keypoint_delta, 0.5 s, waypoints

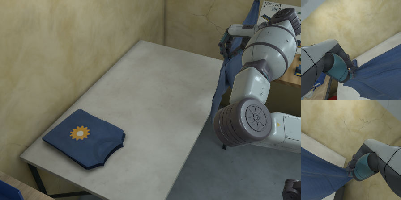R 566 662 1581, -28 95 14, -85 -31 42, 0, tips 20 49 153, 30 58 153, 6 63 153. L 306 661 1040, -27 95 14, 85 31 -43, 0, tips 22 -42 154, 31 -62 155, 5 -61 154. Base. Camera 1989, -1 66 75, 100 1 0

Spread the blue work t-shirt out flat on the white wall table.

R496520498503500499503500499t505530487i498483492m501491496 L497521499501500500501500500t502468487i497522490m501509495 B500500500
